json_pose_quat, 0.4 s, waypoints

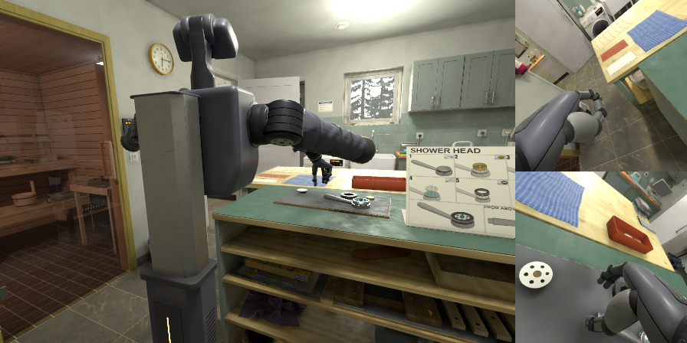R 646 -264 88, -1 0 -100, 85 -52 -1, 58, tips 15 11 125, 23 85 125, 6 84 125, -10 40 65, -21 39 59. L 522 318 327, 0 0 -100, -100 0 0, 0, tips 33 -78 95, 29 -110 122, 5 -40 64, -10 -38 59, -22 -37 55. Base. Camera -569 -385 345, 92 34 -16, 34 -94 -3
{"right": {"position": [0.646, -0.264, 0.088], "rotation": [0.003, -0.872, -0.490, 0.002], "gripper": 0.058, "thumb": [0.015, 0.011, 0.125], "index": [0.023, 0.085, 0.125], "middle": [0.006, 0.084, 0.125], "ring": [-0.010, 0.040, 0.065], "little": [-0.021, 0.039, 0.059]}, "left": {"position": [0.522, 0.318, 0.327], "rotation": [0.000, -0.707, 0.707, 0.000], "gripper": 0.000, "thumb": [0.033, -0.078, 0.095], "index": [0.029, -0.110, 0.122], "middle": [0.005, -0.040, 0.064], "ring": [-0.010, -0.038, 0.059], "little": [-0.022, -0.037, 0.055]}, "base": [0.000, 0.000, 0.000]}

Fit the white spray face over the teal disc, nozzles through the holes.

{"right": {"position": [0.694, -0.188, 0.083], "rotation": [0.002, -0.864, -0.503, -0.001], "gripper": 0.063, "thumb": [0.015, 0.007, 0.125], "middle": [0.006, 0.086, 0.125], "ring": [-0.010, 0.040, 0.066], "little": [-0.021, 0.039, 0.060]}, "left": {"little": [-0.021, -0.037, 0.055]}}
